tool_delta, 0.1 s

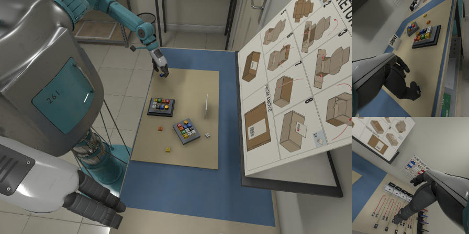R -142 289 69, 0 100 0, 95 0 -32, 96, tips 15 -12 123, 21 106 124, 4 106 125. L -102 774 798, 0 100 1, -69 0 73, 20, tips 17 -23 107, 17 -72 108, 6 -43 74. Base. Camera 818, -3 83 56, 100 3 0

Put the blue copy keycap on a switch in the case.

R500500500 L483516505500500513501t500500500i500500500m500499500 B500500500
